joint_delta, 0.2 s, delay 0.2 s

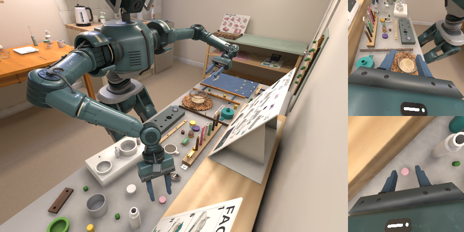R joints 98 58 -122 94 -115 56 -102, 536 -391 49, 36 -22 -91, -50 -87 1, 48. L joints 88 81 -99 93 -29 86 78, 367 309 196, -21 -85 -48, -97 26 -3, 54. Torso joints 362. Base. Camera 741 -650 605, -44 68 -59, 82 57 4

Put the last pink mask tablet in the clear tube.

R483484501480497486505490 B500500500
